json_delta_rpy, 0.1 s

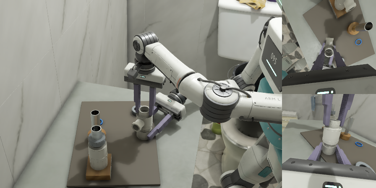R 542 -5 28, 66 69 -31, 72 -69 0, 54. L 542 -6 131, -1 -1 -100, 95 -32 -1, 37. Base. Camera 558 913 852, 0 -81 -58, -100 -1 2

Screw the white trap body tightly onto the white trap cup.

{"right": {"grip": 0.34}, "left": {"position": {"x": 0.3, "y": -0.9, "z": 0.9}, "rotation": {"roll": 0.5, "pitch": 0.1, "yaw": 11.5}, "grip": 0.22}}
